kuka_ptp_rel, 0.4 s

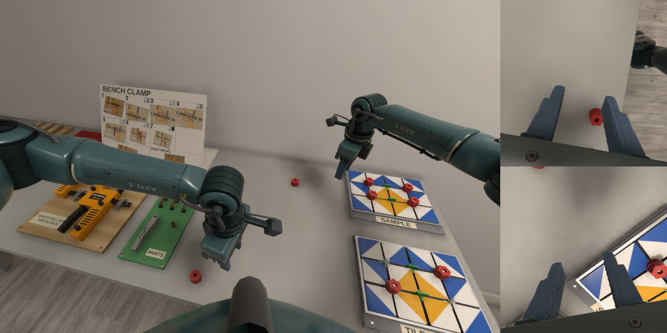R joints 78 35 -83 60 -98 84 -25, 588 -285 119, 0 1 -100, 76 -65 0, 42. L joints 86 24 -104 118 -100 78 -18, 328 41 115, 0 0 -100, -91 41 0, 42. Torso joints 488. Base. Head 0 42. Camera 113 -1 572, 74 0 -67, 0 -100 0

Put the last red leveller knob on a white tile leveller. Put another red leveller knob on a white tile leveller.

R: PTP_REL {A1 -0.03, A2 0.09, A3 0.03, A4 0.02, A5 0.03, A6 -0.04, A7 -0.07}
L: PTP_REL {A1 0.01, A2 -0.15, A3 0.01, A4 -0.06, A5 0.02, A6 0.06, A7 0.08}
SET_base({forward 9.2, left -12.1, turn_left 10.59})
